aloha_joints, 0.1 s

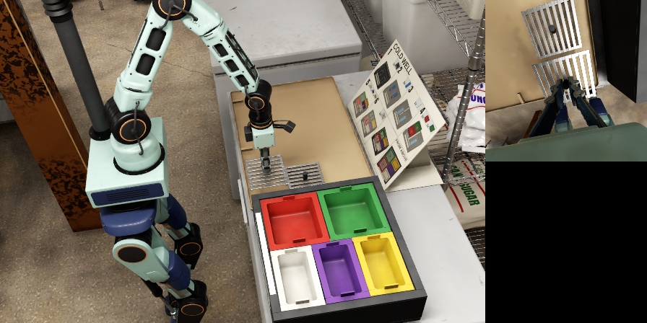R joints -19 26 -21 130 21 26 -19, 395 3 97, 1 0 -100, 1 -100 0, 13. Torso joints 431. Base. Camera 289 -1151 1316, 2 70 -72, 99 -12 -9
[-0.330, 0.452, -0.361, 2.274, 0.361, 0.451, -0.329, 0.09, 0.431, 0.000, 0.000, 0.000]

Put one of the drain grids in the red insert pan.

[-0.383, 0.329, -0.455, 2.244, 0.249, 0.606, -0.262, 0.00, 0.431, 0.000, 0.000, 0.000]
